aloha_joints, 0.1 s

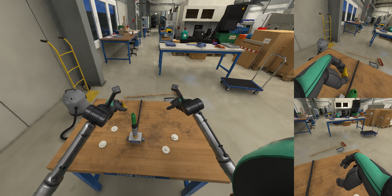R joints -1 22 4 126 3 -75 78, 493 -309 997, 52 33 -79, 54 -84 0, 38, tips 15 20 124, 23 73 126, 6 73 125, -10 40 66, -22 39 60. L joints 28 15 -40 113 4 -73 87, 518 -32 1035, 29 -63 -72, -91 -41 -1, 15, tips 15 -32 124, 23 -61 125, 6 -63 125, -10 -43 56, -22 -42 51. Torso joints 344. Camera 100 -27 1414, 75 -25 -62, -30 -95 1
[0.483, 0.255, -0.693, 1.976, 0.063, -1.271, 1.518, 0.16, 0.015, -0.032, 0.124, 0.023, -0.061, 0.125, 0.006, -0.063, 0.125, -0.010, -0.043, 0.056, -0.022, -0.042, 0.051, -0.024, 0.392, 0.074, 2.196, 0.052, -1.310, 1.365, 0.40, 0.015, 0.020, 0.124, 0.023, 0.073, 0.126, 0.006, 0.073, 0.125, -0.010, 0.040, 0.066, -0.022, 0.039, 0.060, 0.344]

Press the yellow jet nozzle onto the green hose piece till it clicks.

[0.507, 0.234, -0.698, 2.010, 0.098, -1.317, 1.495, 0.00, 0.016, -0.047, 0.120, 0.022, -0.054, 0.123, 0.006, -0.056, 0.122, -0.010, -0.043, 0.056, -0.021, -0.041, 0.051, -0.020, 0.369, 0.080, 2.152, -0.002, -1.291, 1.406, 0.40, 0.016, 0.020, 0.124, 0.023, 0.073, 0.126, 0.006, 0.073, 0.125, -0.010, 0.040, 0.066, -0.021, 0.039, 0.060, 0.344]
